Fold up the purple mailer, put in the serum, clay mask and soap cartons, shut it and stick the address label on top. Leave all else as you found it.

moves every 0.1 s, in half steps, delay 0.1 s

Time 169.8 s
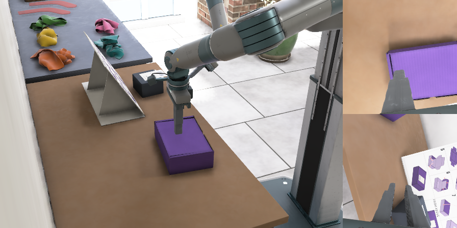C531 R506712680427549453439422512021e550612763 L504699551500600500474500597000e555589497

R475500605511464530503e529462533
R475500605511464530500e523472523
R475498605511464528500e519480517
R475498605511464528500
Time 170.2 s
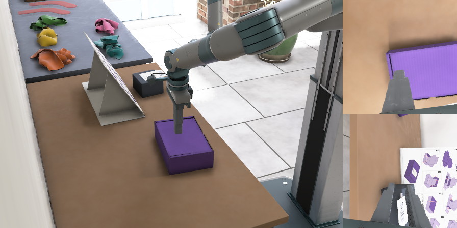C531 R501713696430541442451413497024e554607768 L504699551500600500474500597000e555589497

R478498599511466528500
R487500569509476520500
hold
hold
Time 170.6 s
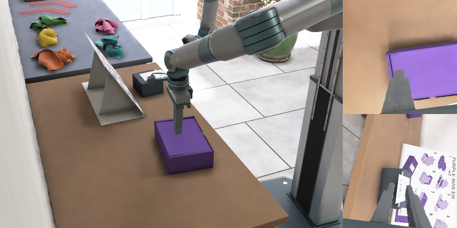C531 R498713712436536432465408484024e555606769 L504699552500600500474500597000e555589497

hold
hold
hold
hold
hold
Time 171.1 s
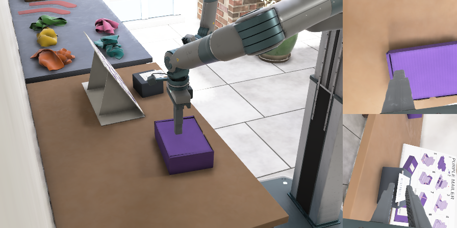C531 R497713712436535432466407484024e555606769 L504699551500600500474500597000e555589497

R502496496 L504498498
hold
hold
hold
hold
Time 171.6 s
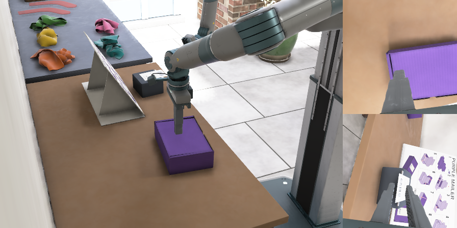C531 R497713712436535432466407484024e555606769 L505699551500600500474500597000e555589497

R473516483500498500500
R447532468
R436532461
R447520468
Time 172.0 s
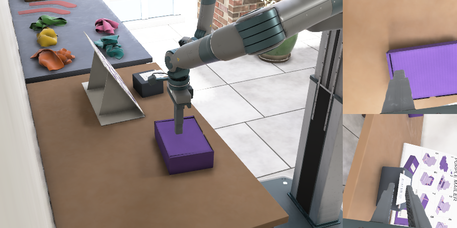C531 R492716709437535431466407484024e553609767 L505699551500600500474500597000e555589497

R469506483
hold
hold
hold
